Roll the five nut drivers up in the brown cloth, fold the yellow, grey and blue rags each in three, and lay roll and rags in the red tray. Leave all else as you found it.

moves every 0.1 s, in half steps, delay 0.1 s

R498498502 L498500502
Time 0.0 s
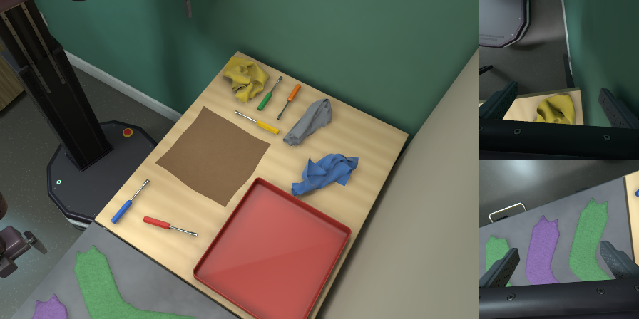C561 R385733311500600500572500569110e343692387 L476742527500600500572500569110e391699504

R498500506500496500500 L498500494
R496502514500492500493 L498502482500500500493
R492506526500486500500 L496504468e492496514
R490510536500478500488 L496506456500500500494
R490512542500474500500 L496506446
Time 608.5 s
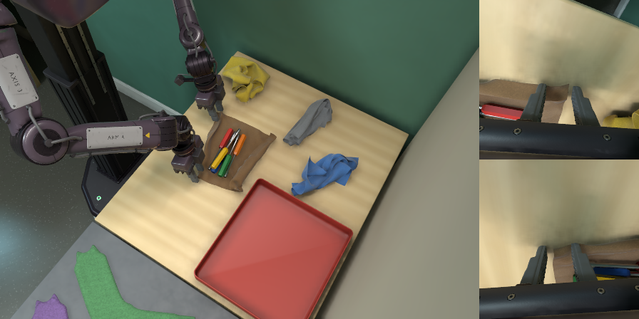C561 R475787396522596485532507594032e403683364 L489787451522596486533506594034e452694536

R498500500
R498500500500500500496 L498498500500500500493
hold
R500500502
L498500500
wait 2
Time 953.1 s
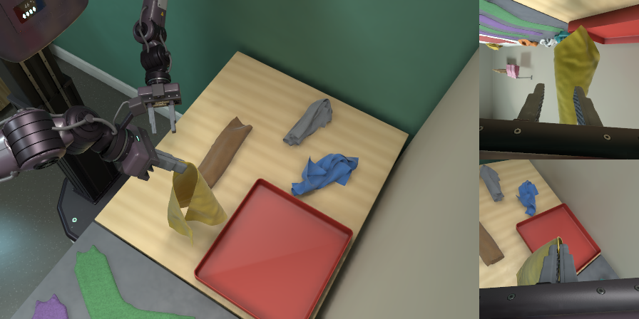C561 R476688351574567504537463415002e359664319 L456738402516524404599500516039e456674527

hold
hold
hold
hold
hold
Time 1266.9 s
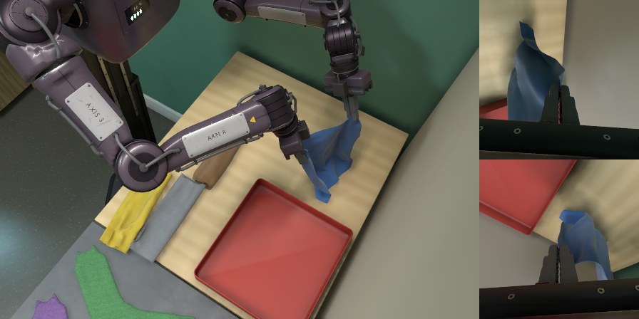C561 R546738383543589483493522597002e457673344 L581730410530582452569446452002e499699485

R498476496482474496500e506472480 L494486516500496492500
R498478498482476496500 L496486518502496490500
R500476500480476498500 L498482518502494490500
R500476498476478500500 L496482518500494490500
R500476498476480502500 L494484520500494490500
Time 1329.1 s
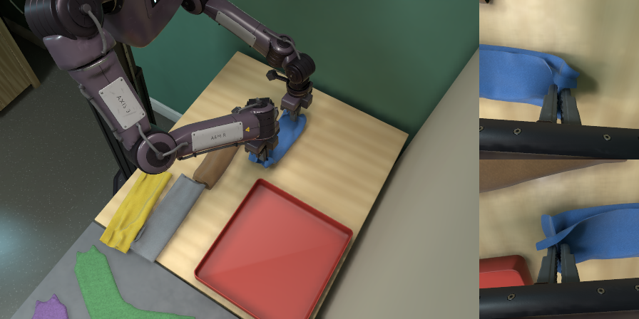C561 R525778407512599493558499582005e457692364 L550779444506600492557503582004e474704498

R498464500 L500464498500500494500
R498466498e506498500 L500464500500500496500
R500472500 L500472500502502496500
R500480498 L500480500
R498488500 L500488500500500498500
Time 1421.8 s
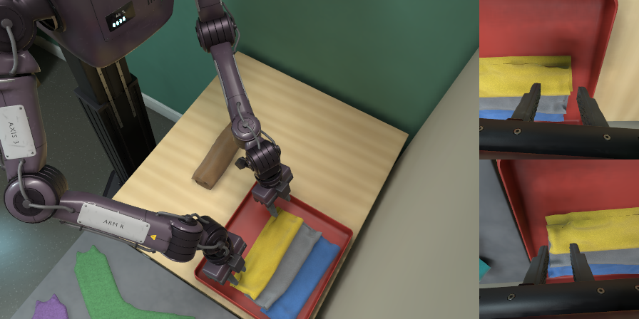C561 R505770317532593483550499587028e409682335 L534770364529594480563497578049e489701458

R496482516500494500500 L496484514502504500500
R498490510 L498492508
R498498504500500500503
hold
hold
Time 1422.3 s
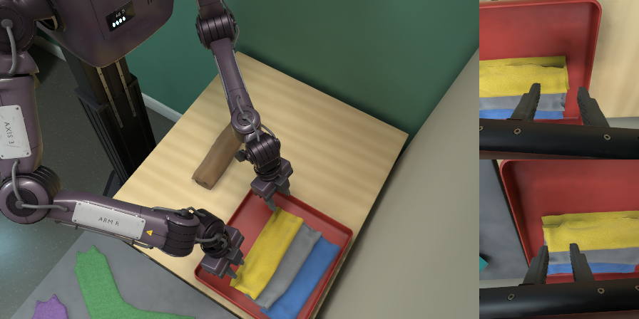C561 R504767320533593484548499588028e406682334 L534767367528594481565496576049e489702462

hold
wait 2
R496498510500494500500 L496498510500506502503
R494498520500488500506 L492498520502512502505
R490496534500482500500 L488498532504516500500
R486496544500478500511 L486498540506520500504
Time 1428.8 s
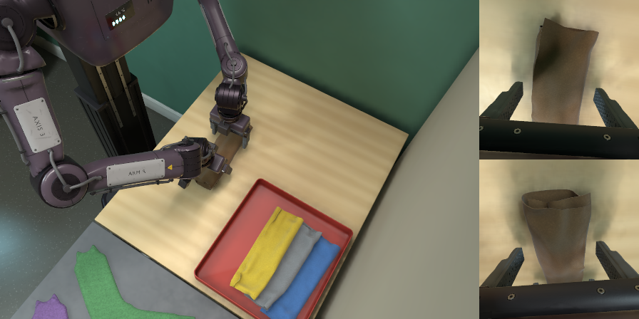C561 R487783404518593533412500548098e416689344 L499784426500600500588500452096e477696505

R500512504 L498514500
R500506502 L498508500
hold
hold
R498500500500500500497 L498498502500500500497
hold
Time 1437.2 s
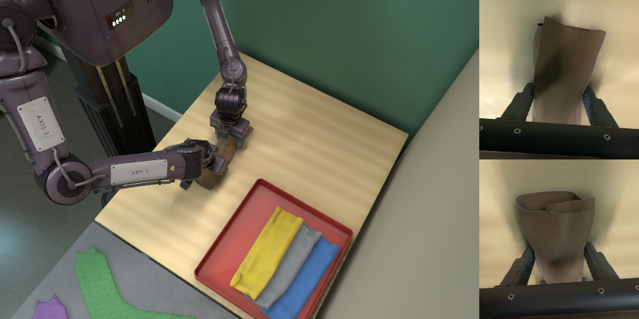C561 R488787405518593533412500548066e417690346 L499787426500600500588500452064e478697505

hold
hold
L498498502500500498497
hold
hold
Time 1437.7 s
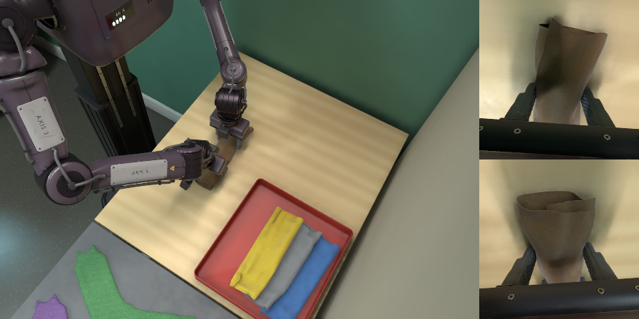C561 R488787405518593533412500548063e417690346 L499787426501600500588500452059e479697505

hold
R498500502498500500497 L498500500500500500497
L498500500500500500496
hold
hold
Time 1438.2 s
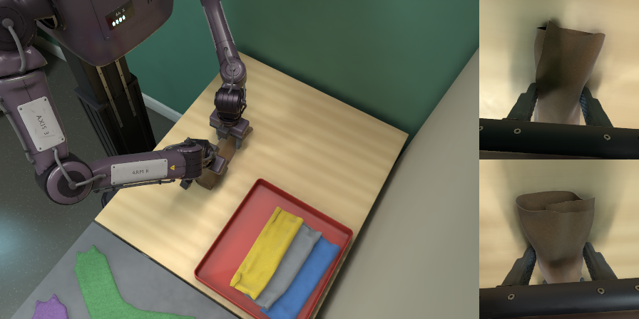C561 R488787405518593533412500548063e417690346 L499787426501600500588499452055e479697505

hold
hold
L498498500500498500503
hold
L498500500500500500500
hold
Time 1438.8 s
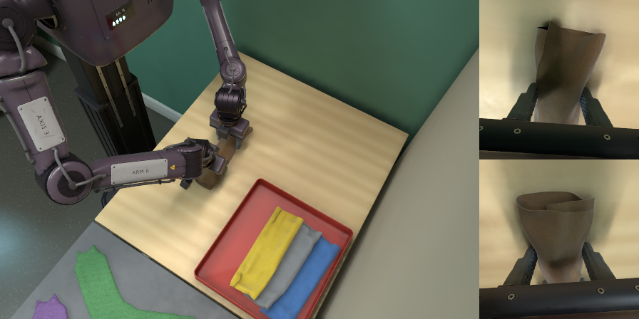C561 R488787405518593533412500548060e417690346 L499787426501600500588500453055e479697505

hold
L500498502500500500497
hold
hold
L498500500500500500509
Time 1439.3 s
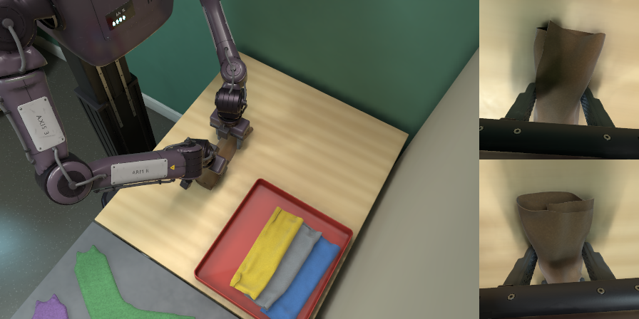C561 R488787405518593533412500548060e417690346 L499787426500600500588500453058e479697505

hold
hold
hold
L498498500500500500497
hold
L498500500500500500509
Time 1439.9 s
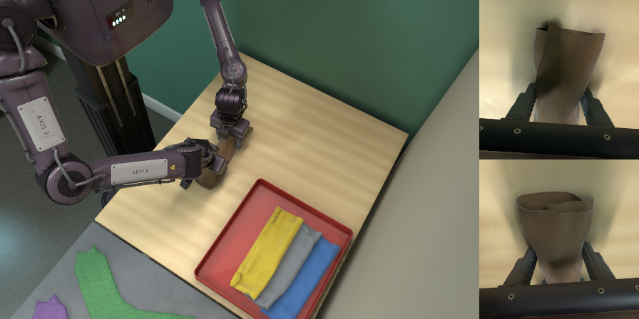C561 R488787405518593533412500548060e417690346 L499787426500600500588500453057e478697504

hold
hold
L498498502
hold
hold
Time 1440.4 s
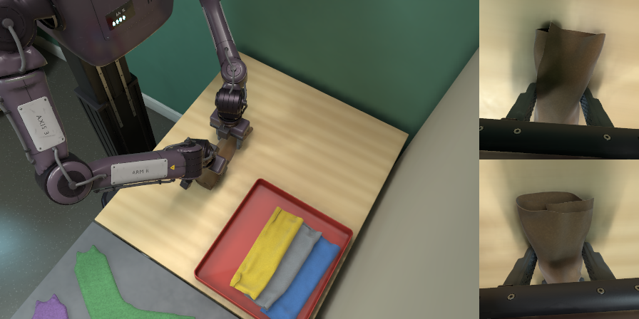C561 R488787405518593533412500548060e417690346 L499787426500600500588500452057e478697504

hold
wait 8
R498498500500500500497 L498500500500500498497
hold
hold
hold
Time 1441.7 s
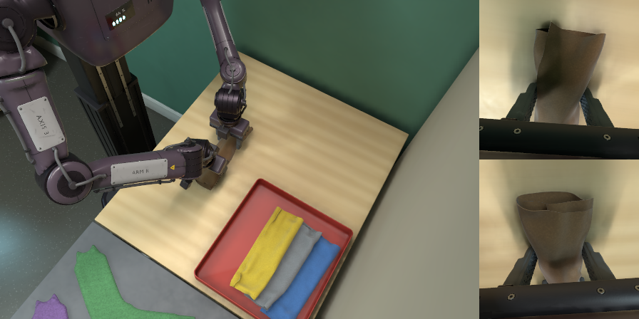C561 R488787405518593533412500548060e417690346 L499787426501600500588499452057e479697505

R498500500500500500497
L498498500500500500497
R498498500500500500497
L498498500500500500497
R498500500500500500497
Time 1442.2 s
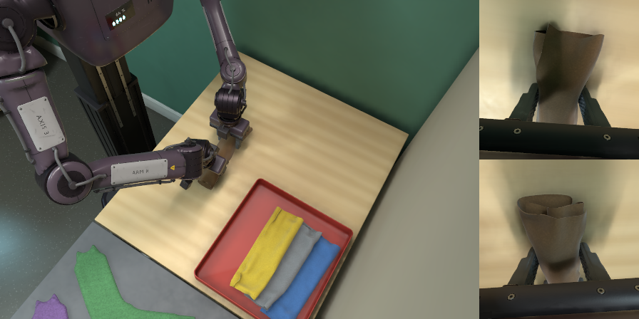C561 R488787405518593533412500548052e417690346 L499787426501600500588500452051e479697505

L498500502500500500497
hold
L500500500
hold
hold
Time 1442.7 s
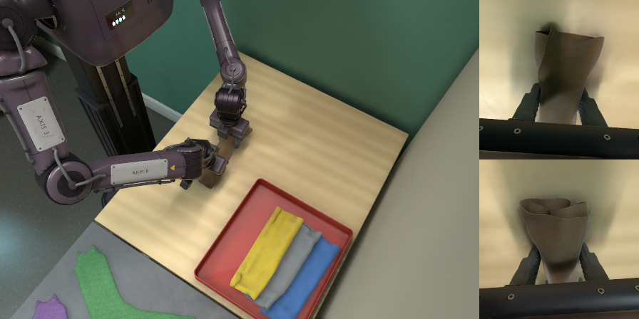C561 R488787405518593533412500548050e417690346 L499787426500600500588500452047e479697505

hold
hold
hold
hold
hold
hold
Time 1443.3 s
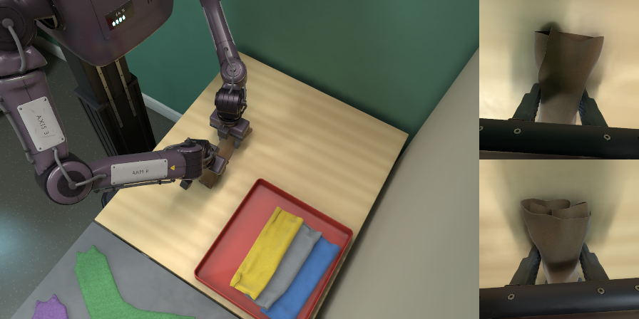C561 R488787405518593533412500548050e417690346 L499787426500600500588500452047e479697504

hold
hold
hold
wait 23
R498498502500500498497 L498500500500500500497
hold
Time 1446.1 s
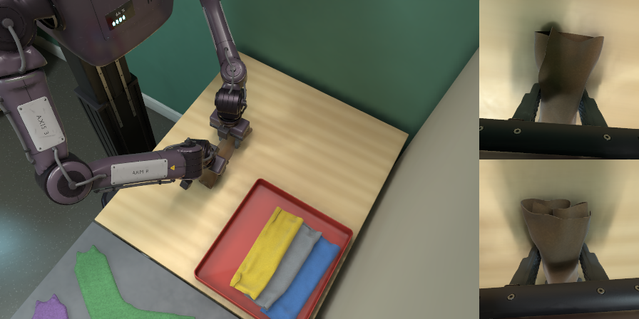C561 R488787405518593533412500548050e417690346 L499787426500600500588500452047e479697504

hold
hold
hold
R498500502500498500497 L500498500
hold
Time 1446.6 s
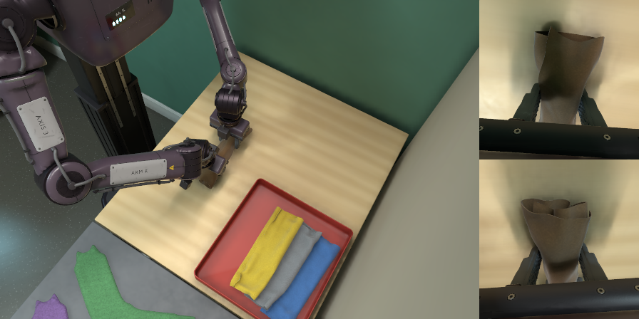C561 R488787405519593533412501548048e416690346 L499787426500600501588500452046e479697504

hold
hold
hold
hold
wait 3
R496496500502500502500 L498496500
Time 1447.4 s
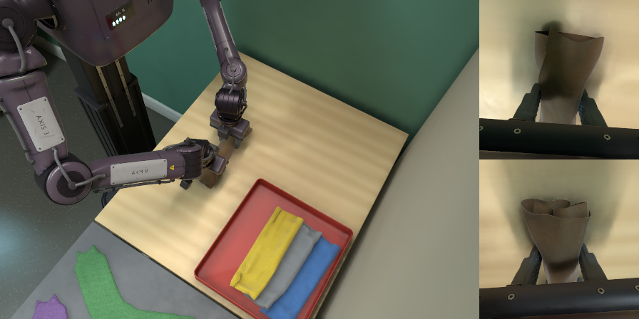C561 R488787405519593532412501548047e417690346 L499787426500600501588500452046e479697504

L498494500
R498494502 L498492500
R498490502 L500490500498498500500
R500488500 L500490500
R498488500 L498488500
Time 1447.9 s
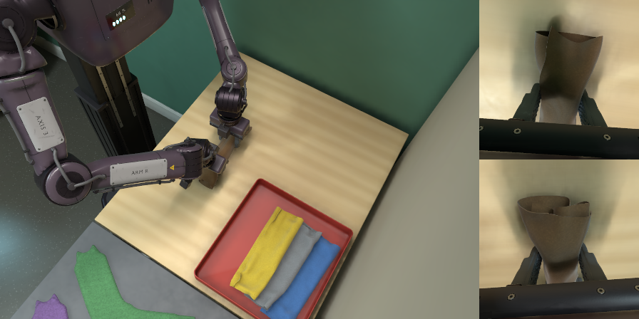C561 R488785405518593533412500548047e416690346 L499786426500600500588500452046e478697505

R498488500 L498488500
R498488500 L498488500
R498490502 L498490500
R498490502 L498490500
R498492500 L498492500
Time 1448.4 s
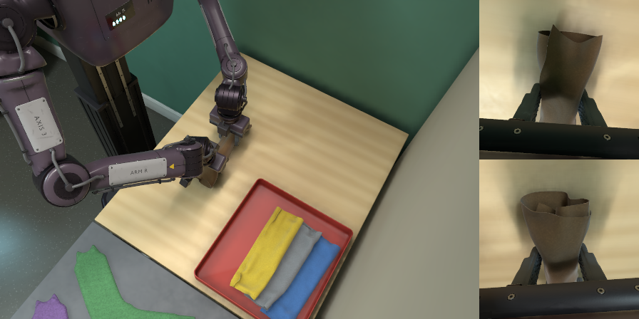C561 R488783405518593533412500548047e416689345 L499783426500600500588500452046e476697505

R498494500 L500494500
hold
hold
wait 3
R496492500500498500497 L498492500
R498486498 L500486498
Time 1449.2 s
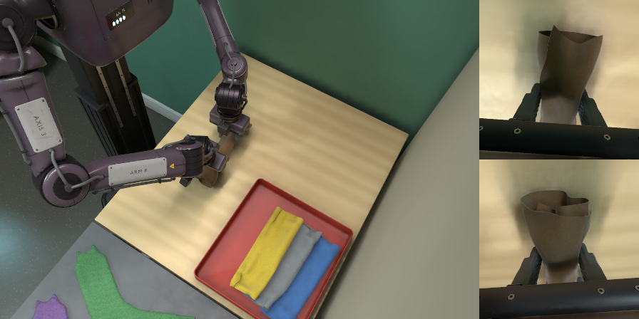C561 R488782405518593533412500548046e416689344 L499782426500600500588500452046e476697505

R498480496 L500480496
R498476494 L500476494
R500472492 L502472492
R502472490500500500497 L500474490500500498497
R504474488 L500476488
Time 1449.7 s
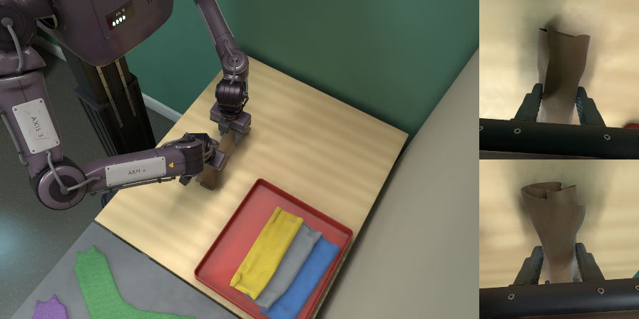C561 R488776404517593533412500547043e415687342 L499777424500600500588500453044e472697504

R504478486500502500497 L502478488
R502482486 L502482486
R502486484500500500497 L502484484500500500497
R504488484 L504486482
R504488482500500500497 L504488482500500500497
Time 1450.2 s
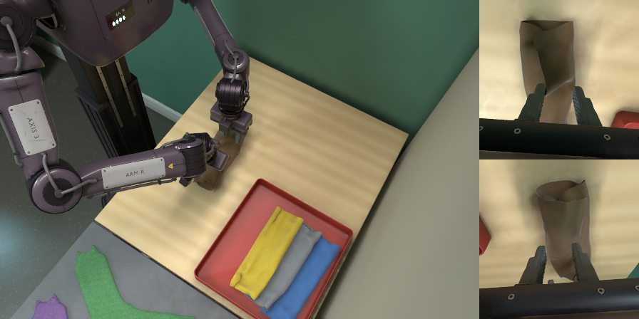C561 R489771400518593533412500548034e415685340 L500772421501600500588499452038e470698501

R504488478 L504490480500502500500
R504490476500502500497 L506490476500502500497
R506492476 L506490474
R506492476500500500497 L506492474500500500497
R506492474 L506494474
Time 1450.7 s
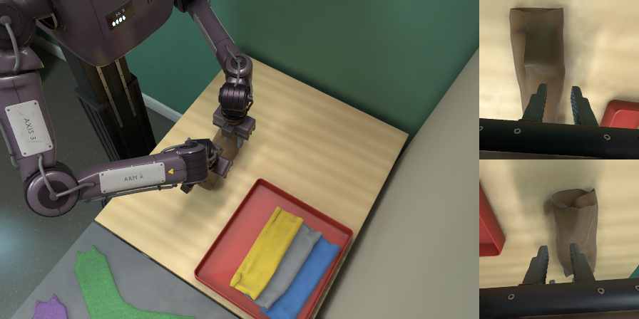C561 R491768393518593533413499549029e414683337 L502769414500600500588499452032e469701494

R506494472500502500497 L506494474500502500497
R506496474 L506494474
R504498474500502500497 L506496474500502500497
R504498474 L506498474
R506498476500500500497 L506498474500500500497
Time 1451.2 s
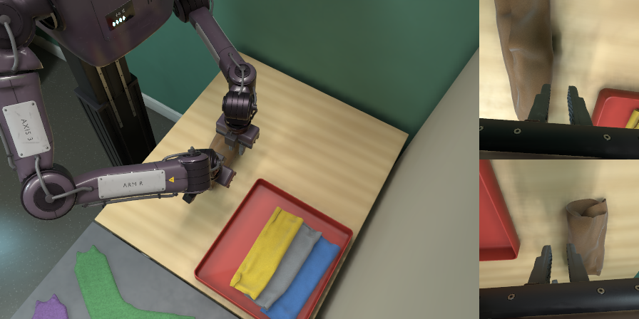C561 R493767386518593533413499550020e414681335 L504768406500600500587500451023e471702487

R506498476 L506498476
R506498476500502500497 L506498476498500498497
R504498476 L506500476
R504500474498500500497 L506500474500502500497
R504500474 L506498474
